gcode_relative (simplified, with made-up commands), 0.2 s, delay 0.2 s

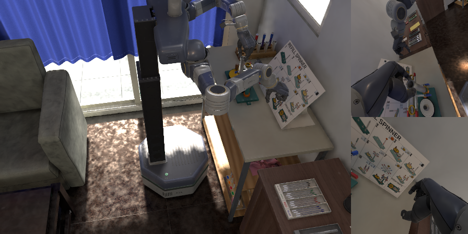R 463 -321 1022, 0 0 -100, 100 0 0, 33, tips 15 14 124, 15 79 125, 7 44 74, -10 40 66, -22 40 59. L 371 -78 1104, 1 -1 -100, -33 94 -2, 13, tips 15 -28 124, 15 -66 125, 7 -45 63, -10 -43 56, -22 -42 51. Base. Camera -170 -1250 2069, 10 65 -75, 99 -17 -2

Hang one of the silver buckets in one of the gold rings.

T2 G91 G1 X-0.3 Y0.1 Z-3.7 A0.0 B0.0 C0.0 S0.0
